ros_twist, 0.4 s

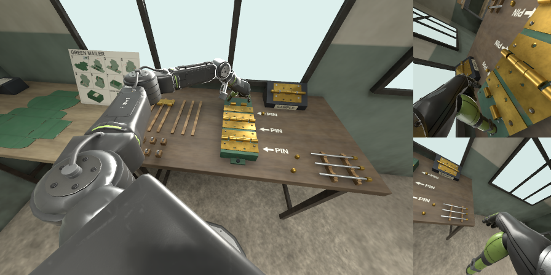R 396 -314 1118, 0 0 -100, 100 0 0, 96, tips 15 -12 123, 21 106 124, 4 106 125, -13 107 122, -28 104 102. L 667 279 898, 37 21 -90, -51 86 -1, 63, tips 15 6 125, 15 -99 125, 6 -43 74, -10 -41 64, -22 -40 58. Base. Head 37 50. Camera 84 46 1319, 51 39 -77, 60 -80 0

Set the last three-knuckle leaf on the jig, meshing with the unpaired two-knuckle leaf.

right_twist: {linear: {x: -0.001, y: 0.000, z: 0.000}, angular: {x: 0.00, y: 0.00, z: 0.00}}
right_gripper: {position: 0.096}
right_thumb: {thumb_x: 0.000, thumb_y: 0.000, thumb_z: 0.000}
right_index: {index_x: 0.000, index_y: 0.000, index_z: 0.000}
right_middle: {middle_x: 0.000, middle_y: 0.000, middle_z: 0.000}
right_ring: {ring_x: 0.000, ring_y: 0.000, ring_z: 0.000}
right_little: {little_x: 0.000, little_y: 0.000, little_z: 0.000}
left_twist: {linear: {x: -0.079, y: 0.150, z: 0.038}, angular: {x: -0.19, y: 0.08, z: 0.59}}
left_gripper: {position: 0.053}
left_thumb: {thumb_x: 0.001, thumb_y: 0.005, thumb_z: -0.002}
left_index: {index_x: 0.000, index_y: 0.004, index_z: -0.001}
left_middle: {middle_x: 0.000, middle_y: 0.000, middle_z: 0.000}
left_ring: {ring_x: 0.000, ring_y: 0.000, ring_z: 0.000}
left_little: {little_x: 0.000, little_y: 0.000, little_z: 0.000}
cmd_vel: {linear: {x: 0.000, y: 0.000}, angular: {z: 0.000}}
head: {pan: 0.00, tilt: 0.00}
